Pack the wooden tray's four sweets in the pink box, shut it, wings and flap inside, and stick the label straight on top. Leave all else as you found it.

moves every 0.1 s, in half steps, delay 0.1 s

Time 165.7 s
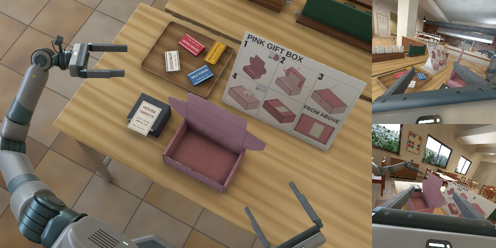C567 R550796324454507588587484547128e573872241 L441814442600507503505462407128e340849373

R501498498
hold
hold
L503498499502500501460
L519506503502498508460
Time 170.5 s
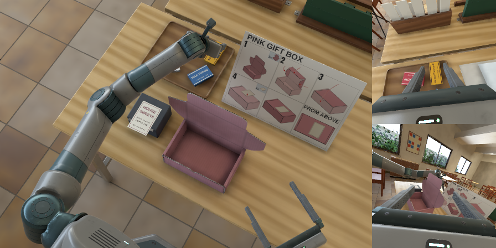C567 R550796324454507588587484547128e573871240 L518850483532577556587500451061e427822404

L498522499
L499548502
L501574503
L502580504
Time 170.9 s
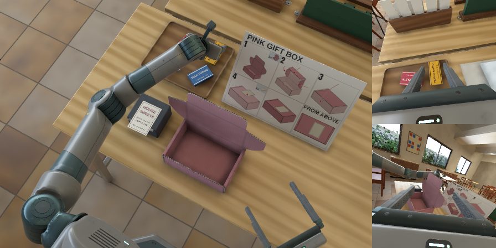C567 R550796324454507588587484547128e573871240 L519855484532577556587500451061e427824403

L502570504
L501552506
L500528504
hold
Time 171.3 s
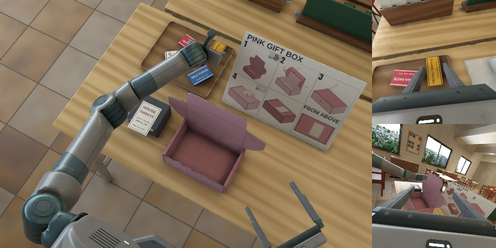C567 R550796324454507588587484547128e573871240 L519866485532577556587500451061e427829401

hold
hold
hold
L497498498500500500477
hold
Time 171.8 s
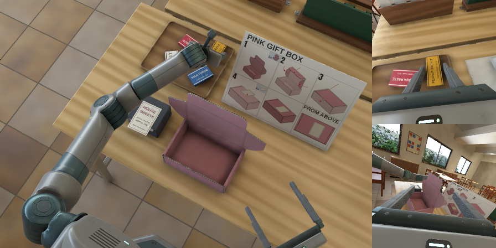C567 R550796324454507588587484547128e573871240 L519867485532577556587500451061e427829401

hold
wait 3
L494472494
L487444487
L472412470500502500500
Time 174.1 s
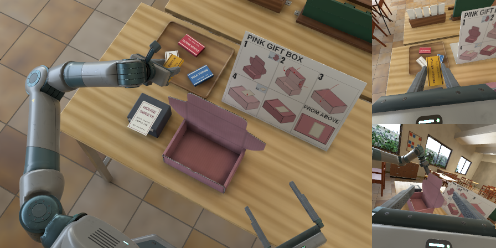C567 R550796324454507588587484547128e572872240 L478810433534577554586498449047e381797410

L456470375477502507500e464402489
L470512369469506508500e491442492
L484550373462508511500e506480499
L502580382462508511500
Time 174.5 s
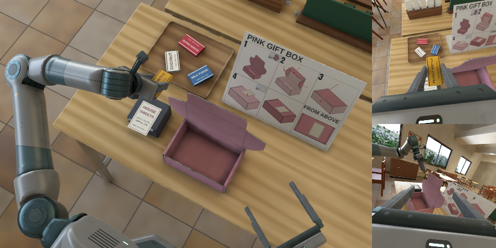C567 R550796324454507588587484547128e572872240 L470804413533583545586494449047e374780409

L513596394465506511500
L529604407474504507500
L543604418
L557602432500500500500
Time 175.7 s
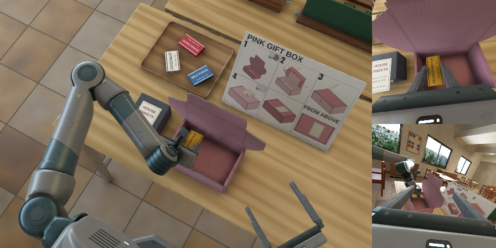C567 R550796324454507588587484547128e573871240 L497854383530580552588499452047e420794410

L507566500
L500536500
hold
hold
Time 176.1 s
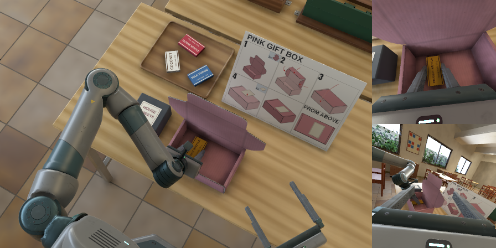C567 R550796324454507588587484547128e573871240 L500867383531577557588500452047e426801408

hold
hold
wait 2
L498498499500500500511
hold
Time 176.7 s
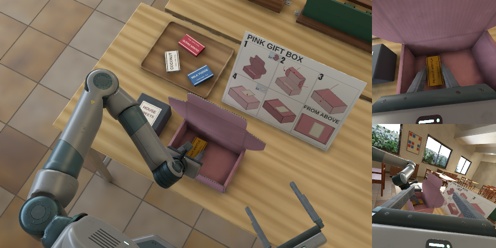C567 R550796324454507588587484547128e573871240 L500868383531577556588500452047e425802408

hold
hold
L497484501
L497458501
L492424505499502502500
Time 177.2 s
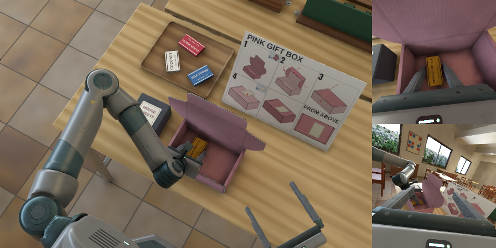C567 R550796324454507588587484547128e573871240 L500867383530577556588500452058e426802408

L486394510496504507500e474416512
L472388525490510512500e439396513
L451400543484518521500e398402515
L428426561483524523500e359426512
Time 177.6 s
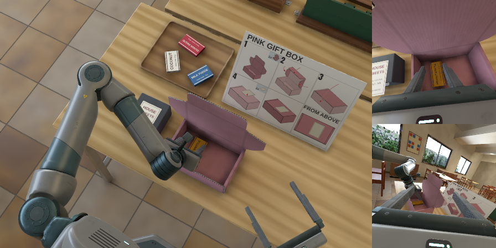C567 R550796324454507588587484547128e572871240 L498852385529579554587502450058e421789410

L410448573485526519500e328458509
L401466581489526510500e315482496
L397478584493524503500e308500484
L397486586497524498500e308510470
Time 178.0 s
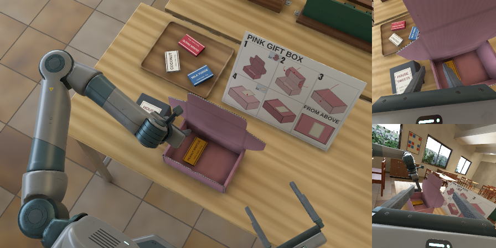C567 R550796324454507588587484547128e573871240 L485842396527586543578507438058e395780412

L401490591500524496500e318516458
L419490600500524493500
L447490613502522489500
L485490621501520487500
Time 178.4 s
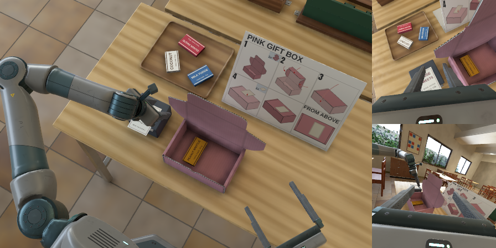C567 R550796324454507588587484547128e573871240 L469840412534586537568504427058e363782406

L524492622501518487500
L559494616503516488500e527512513
L583496608503514488500e558508525
L598502598506510487500e578510531
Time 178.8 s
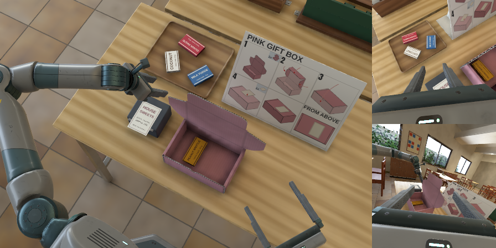C567 R550796324454507588587484547128e573871240 L470839433544584533560500420058e356785403

L606510591508508488500e593518533
L609524579508506491500e597524531
L611536568510506492500e605528529
L600544552509504494500
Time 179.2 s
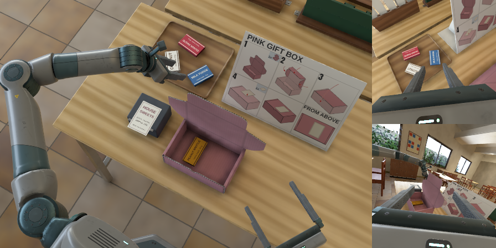C567 R550796324454507588587484547128e572871240 L487841449551580532555498416058e369787408

L576548534508502495500
L548538518
L523524505
L510508499
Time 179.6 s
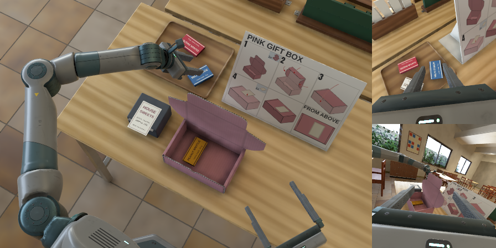C567 R550796324454507588587484547128e572871240 L501849457554577534553500415058e383792411

hold
hold
hold
hold
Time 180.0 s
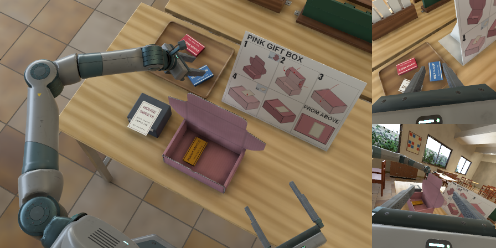C567 R550796324454507588587484547128e572871240 L502850457554577534553500415058e384793411

hold
L503524499500502500511
L508550503
L510574506
L513578509
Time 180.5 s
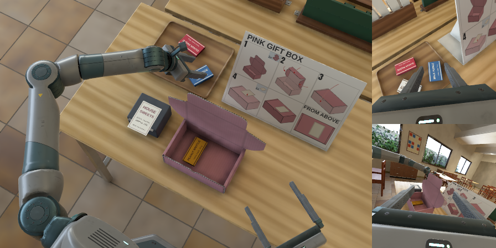C567 R550796324454507588587484547128e572871240 L503853457554577534553500415069e384795411

L510568506
L508552503
L504528500
L501514498
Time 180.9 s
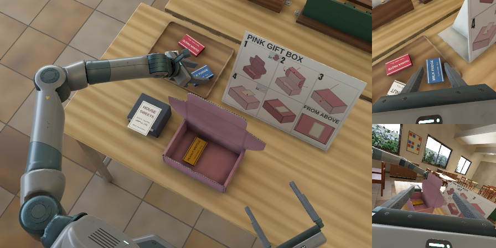C567 R550796324454507588587484547128e572871240 L505865459554577534553500415069e387801411

hold
hold
hold
L498496499500500500476
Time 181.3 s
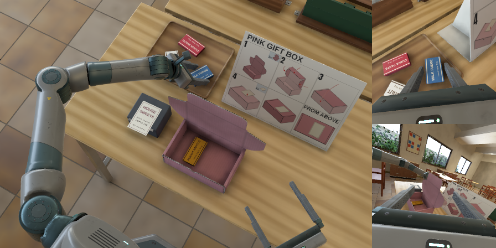C567 R550796324454507588587484547128e572871240 L505867459554577534553500415069e388803411

hold
hold
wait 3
L495470497e501478503
L490442494
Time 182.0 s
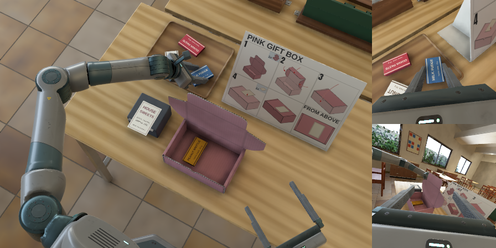C567 R550796324454507588587484547128e572871240 L505867459554577534553500415054e388803411

L478406486
L467390474
L451382466499502502500
L440384457
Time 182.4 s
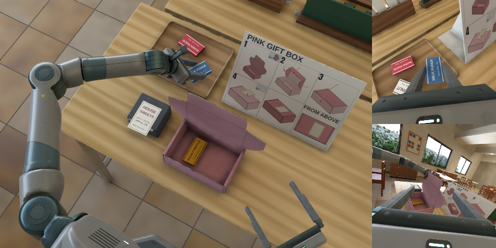C567 R550796324454507588587484547128e573871240 L501852457554577534553500415054e381793411

L432390447496500502500e438444486
L431396437496500502500e435442482
L434402425
L440406416498498503500
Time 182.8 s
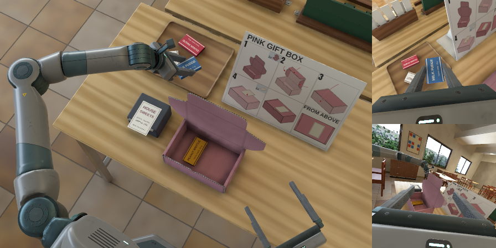C567 R550796324454507588587484547128e573871240 L490834448554578533553500415054e369783408

L445410408
L452416401498496503500
L457422392
L465428388498496503500e481452485
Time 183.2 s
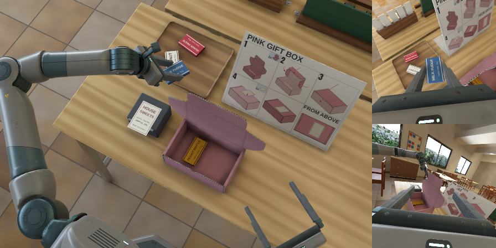C567 R550796324454507588587484547128e573871240 L482820435552578534554500416054e363778405

L475438380497496505500
L488450374497496505500
L507468367495496508500
L523488368494496510500
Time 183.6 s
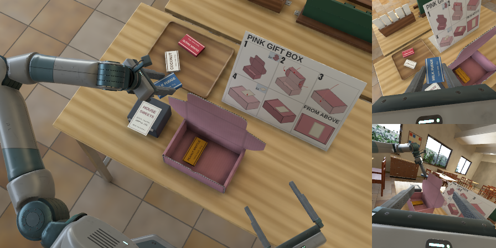C567 R550796324454507588587484547128e573871240 L477810415550579534556500417054e361770403

L542508370492496512500e606448520
L554526378492496512500e625454520
L565542387492496512500e640464518
L571554396492498509500e648482514
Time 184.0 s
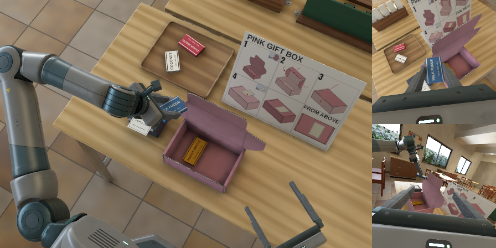C567 R550796324454507588587484547128e573871240 L483810393544583533558501419054e376762406

L575564408494498506500e647500511
L579574420e645520507
L580586437502500497500e634538505
L580594456505500492500
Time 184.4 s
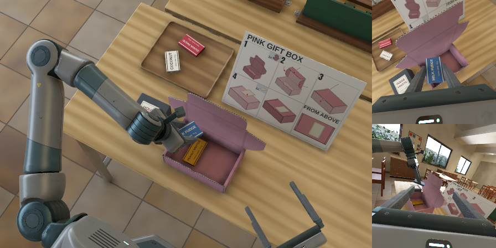C567 R550796324454507588587484547128e573871240 L498822376540587530560501420054e408761408

L576602475509500487500
L570608490511500483500
L562616499511500483500e564606503
L552620505510500485500e549608501
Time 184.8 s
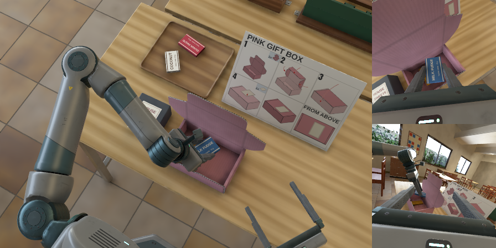C567 R550796324454507588587484547128e573871240 L510838372544583534560501420054e421772408

L537622505509500487500e533610500
L524616503e521606497
L511596502504502493500e509582496
L502568501e502558497
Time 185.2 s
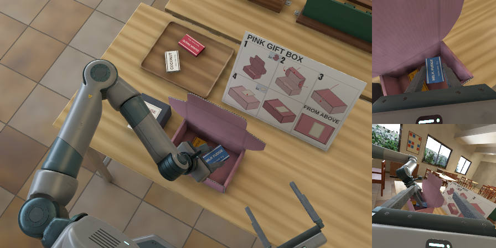C567 R550796324454507588587484547128e573871240 L518858372550578538560500420054e428790408

L497538501
L497516501500500500500
hold
hold
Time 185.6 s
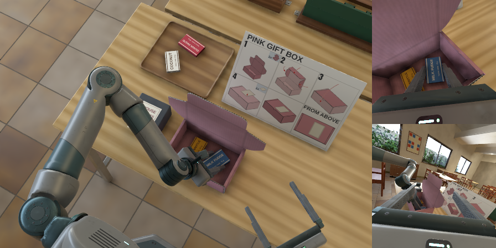C567 R550796324454507588587484547128e573871240 L519868372552577538560500420054e429797408

hold
L498498499500500500511
hold
hold
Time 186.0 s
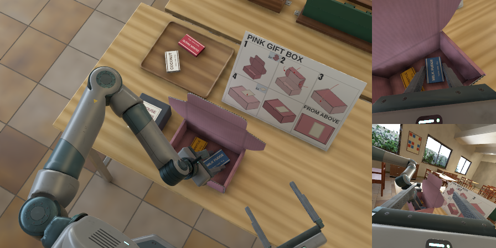C567 R550796324454507588587484547128e573871240 L519868373551577538560500420065e429797408

hold
L496494500
L496470500
L494440501
L486408507499498502500e482430505
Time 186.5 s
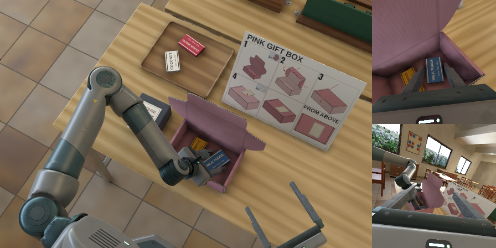C567 R550796324454507588587484547128e573871240 L519867372551577538560500420065e429796408

L473388513498496503500e470406507
L453380525494492506500e449400505
L435386535492490509500e425400506
L420396544491488511500
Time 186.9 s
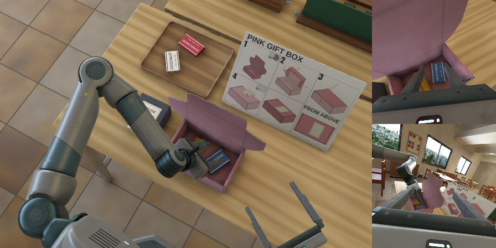C567 R550796324454507588587484547128e572871240 L515850375549578538561500421065e424783409

L413404551491486511500
L410410559492486509500
L410412563493486507500
L413414570496488502500e377456488
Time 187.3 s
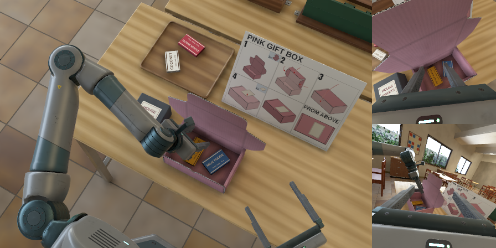C567 R550796324454507588587484547128e573871240 L501833383542583538567500426065e407769410

L416416577501490498500e375466484
L422422585503492495500e375480480
L428428594506492494500e380494480
L439442606507494493500e394510480
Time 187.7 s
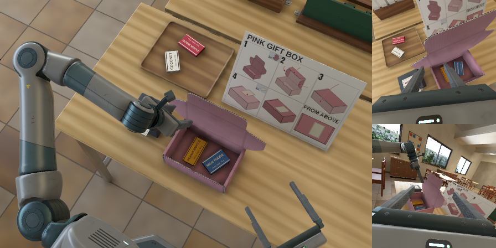C567 R550796324454507588587484547128e572871240 L487819396539583539572499430065e385763408

L452458619507494493500e411522483
L472484629506494494500e439532492
L490506631505496496500e468534498
L507526630e491536506
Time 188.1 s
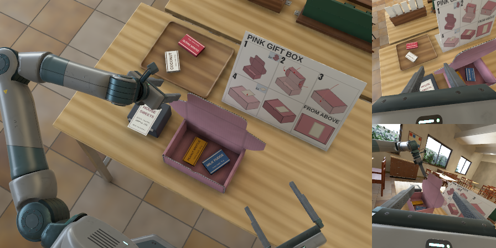C567 R550796324454507588587484547128e573871240 L479811416541580543574498433065e369765405

L518538628504498498500e510538511
L525548625e522538514
L526554623504498498500e532538516
L527558622e537538516
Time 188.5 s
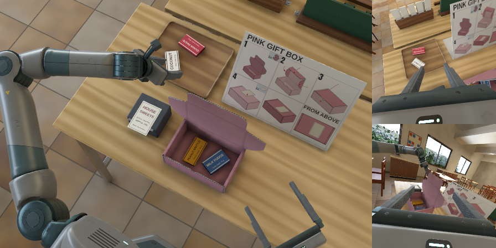C567 R550796324454507588587484547128e573871240 L481817438542579544574498433065e368771406

L528560620504498498500e541538517
L527562617506498499500
L528564615
L529568614506498499500
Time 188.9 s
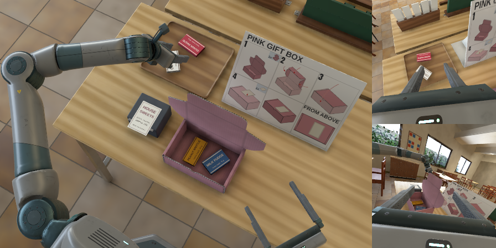C567 R550796324454507588587484547128e573871240 L486827459542579546575499434065e375777409

L529570614
L527574610504496498500
L527574603
L522568581506498499500
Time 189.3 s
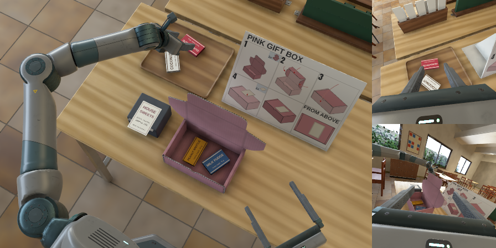C567 R550796324454507588587484547128e572871240 L490839479541578547576499435065e385785411

L517556556
L509534527e531518503
L505516510
hold
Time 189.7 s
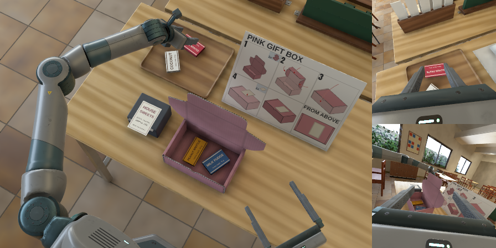C567 R550796324454507588587484547128e573871240 L493849491541577549576500435065e393791412

hold
hold
L499498497
hold
hold
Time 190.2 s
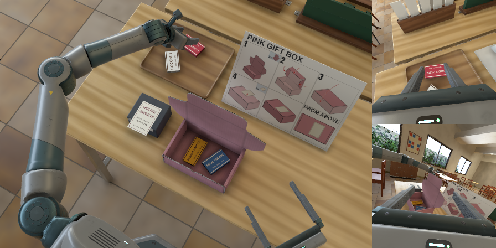C567 R550796324454507588587484547128e573871240 L493850491541577549576500435065e394791412

L499498497
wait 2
L503524499501500498540
L507548504501500498540
L508572510500500500527
L509578513
